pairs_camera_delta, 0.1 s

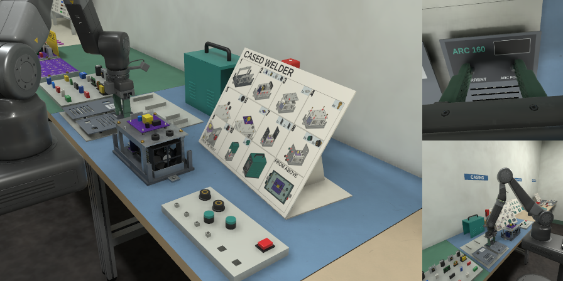R -284 -87 1329, 1 90 43, 57 35 -74, 57. Base. Camera 1339, 0 -90 -44

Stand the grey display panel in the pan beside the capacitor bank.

position x=+0 y=-13 z=-6 rotation rx=-0.1 ry=+0.7 rz=-0.2 grip=-10
